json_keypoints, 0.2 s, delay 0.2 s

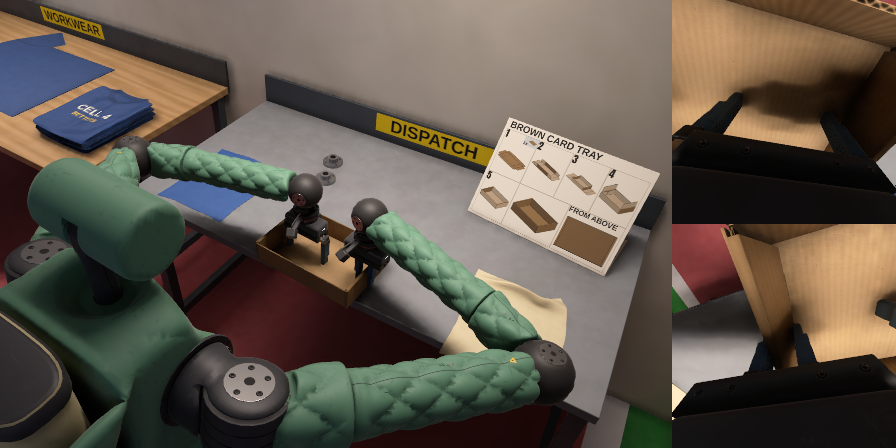R 651 -124 26, 0 1 -100, 4 100 1, 25. L 656 66 15, 0 0 -100, 5 100 0, 110. Base. Camera -216 -585 1054, 64 41 -65, 55 -83 2
{"right": {"points": [650.1, -124.5, 146.0, 649.7, -146.2, 25.8, 651.3, -100.8, 26.2]}, "left": {"points": [655.4, 66.3, 134.9, 658.6, 131.2, 14.9, 652.7, 1.3, 14.9]}, "base": [0.0, 0.0, 0.000]}

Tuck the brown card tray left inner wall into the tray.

{"right": {"points": [650.1, -126.7, 144.7, 649.8, -145.4, 24.8, 651.1, -109.7, 24.5]}, "left": {"points": [655.5, 66.7, 127.5, 658.7, 131.7, 7.5, 652.5, 1.9, 7.4]}}
